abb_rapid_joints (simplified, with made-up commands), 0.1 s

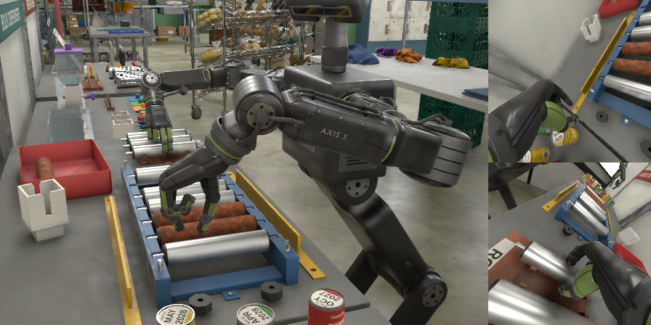R joints 76 81 -78 86 129 -86 -87, 384 -409 976, -2 6 -100, 0 100 6, 49, tips 15 15 124, 23 78 125, 7 78 126, -10 40 66, -21 39 60. L joints 116 78 -98 86 107 -73 -21, 482 442 1115, 0 0 -100, -87 49 0, 10, tips 15 -29 124, 15 -64 125, 6 -44 74, -10 -41 66, -22 -39 60. Torso joints 427. Base. Camera 623 1147 1457, -29 -90 -32, -95 31 0
T_ROB_R: MoveAbsJ [76.4,81.0,-78.0,86.0,128.5,-86.4,-87.0], v10, fine, tool0;
T_ROB_R: g_MoveTo 48.7;
T_ROB_R: Set_thumb [14.8,14.5,124.4];
T_ROB_R: Set_index [23.5,78.0,125.1];
T_ROB_R: Set_middle [6.8,78.5,125.6];
T_ROB_R: Set_ring [-9.6,40.1,65.9];
T_ROB_R: Set_little [-21.0,38.7,59.8];
T_ROB_L: MoveAbsJ [115.8,78.2,-97.9,86.0,107.3,-72.7,-21.0], v10, fine, tool0;
T_ROB_L: g_MoveTo 10.1;
T_ROB_L: Set_thumb [15.4,-29.0,124.4];
T_ROB_L: Set_index [15.4,-64.4,125.4];
T_ROB_L: Set_middle [6.1,-43.8,74.0];
T_ROB_L: Set_ring [-10.0,-40.5,66.0];
T_ROB_L: Set_little [-21.6,-39.0,59.5];
Set_torso [427.2];
Set_base [0.0,0.0,0.0];

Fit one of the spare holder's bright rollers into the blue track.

T_ROB_R: MoveAbsJ [76.4,81.1,-78.0,86.0,128.5,-86.4,-86.9], v10, fine, tool0;
T_ROB_R: g_MoveTo 42.7;
T_ROB_R: Set_thumb [14.8,19.5,124.4];
T_ROB_R: Set_index [23.5,73.0,125.1];
T_ROB_R: Set_middle [6.8,72.5,125.6];
T_ROB_R: Set_ring [-9.6,40.1,65.0];
T_ROB_R: Set_little [-20.7,38.7,59.8];
T_ROB_L: g_MoveTo 9.8;
T_ROB_L: Set_thumb [15.3,-29.1,124.3];
T_ROB_L: Set_index [14.9,-64.6,125.3];
T_ROB_L: Set_middle [6.0,-43.9,74.2];
T_ROB_L: Set_ring [-10.0,-40.7,65.2];
T_ROB_L: Set_little [-21.4,-38.9,59.6];
Set_base [-0.1,-0.2,0.0];
